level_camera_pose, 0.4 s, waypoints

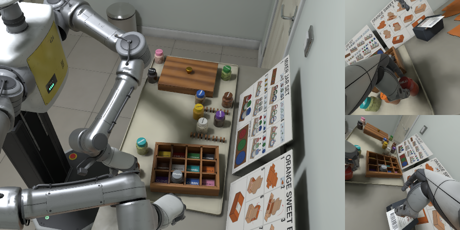R -16 905 391, -1 100 0, 70 0 72, 32, tips 13 17 134, 16 84 135, 7 47 80, -11 44 72. L -152 1033 590, 6 100 -1, -99 6 9, 20, tips 14 -23 134, 16 -73 136, 7 -47 80, -11 -43 71. Base. Camera 1099, 0 76 65, 100 0 0
R496726348499600500570500572032t500500500i500500500m500500500r500500500 L462758397506600499401506509020t500500500i500500500m500500500r500500500 B500500500

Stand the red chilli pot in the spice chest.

R496726348499600500570500572031m500500499 L464750399506600499400506508003t501482496i502518495m500500495r500500495
